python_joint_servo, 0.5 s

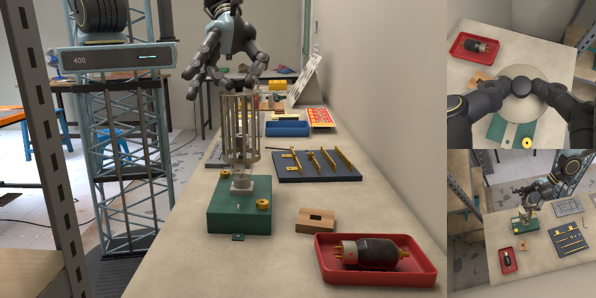R joints -34 30 18 130 69 -45 58, 587 368 297, 75 0 -67, 1 -100 0, 18, tips 0 -22 175, 30 101 174, 0 20 177, -30 97 176. Torso joints 661. Base. Camera 1281 265 380, -95 9 -31, 11 99 -5
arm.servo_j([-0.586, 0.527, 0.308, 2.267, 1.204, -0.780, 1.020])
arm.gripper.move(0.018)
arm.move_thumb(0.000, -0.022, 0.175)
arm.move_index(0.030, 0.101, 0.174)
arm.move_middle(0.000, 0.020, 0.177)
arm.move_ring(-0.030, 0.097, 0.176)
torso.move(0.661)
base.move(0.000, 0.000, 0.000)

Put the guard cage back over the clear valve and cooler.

arm.servo_j([-0.587, 0.641, 0.304, 2.264, 1.085, -0.840, 1.146])
arm.gripper.move(0.003)
arm.move_thumb(0.000, 0.004, 0.163)
arm.move_index(0.030, 0.107, 0.170)
arm.move_middle(0.000, -0.021, 0.155)
arm.move_ring(-0.030, 0.096, 0.176)
